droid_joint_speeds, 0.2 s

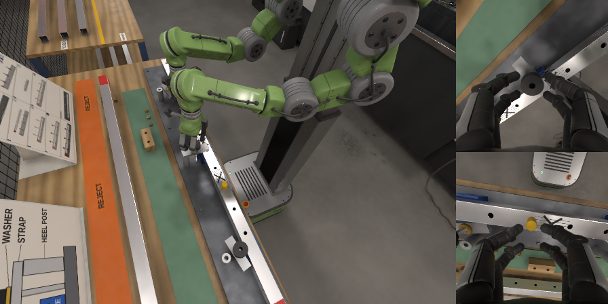R joints -4 -30 60 79 54 -140 -42, 411 -175 104, 0 0 -100, -17 99 0, 27, tips 19 -22 147, 18 22 147, -18 21 146, -18 -22 146. L joints -22 -27 78 52 133 130 -157, 437 56 121, 0 0 -100, -67 -75 0, 40, tips 18 28 147, 18 -28 147, -18 -28 147, -18 28 147. Torso joints 842. Base. Camera 560 504 752, -29 -48 -83, -91 41 8

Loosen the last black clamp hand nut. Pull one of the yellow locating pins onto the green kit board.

[0.00, 0.05, -0.19, 0.04, -0.15, 0.21, -0.16, 0.78, 0.000, 0.000, 0.000, 0.000, 0.000, 0.000, 0.000, 0.000, 0.000, 0.000, 0.000, 0.000, 0.01, 0.01, -0.10, 0.03, 0.08, -0.12, 0.07, 0.79, 0.000, -0.044, 0.001, 0.000, 0.045, 0.004, 0.000, 0.042, 0.003, 0.000, -0.039, 0.003, 0.000, 0.000, 0.000, 0.00]
